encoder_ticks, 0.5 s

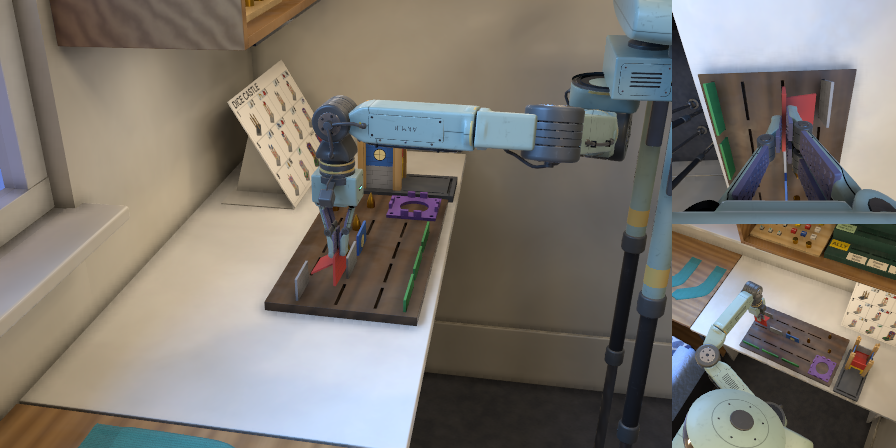R joints -77 107 92 84 74 89 -94, 701 323 120, 0 1 -100, 100 -5 0, 4. Torso joints 618. Base. Camera 410 1566 770, 21 -88 -43, -98 -22 -3
1173,3261,3099,3003,2887,3065,982,4,618,0,0,2048

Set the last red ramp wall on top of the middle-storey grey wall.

1222,3297,3002,3078,2856,3130,1198,0,619,0,0,2048
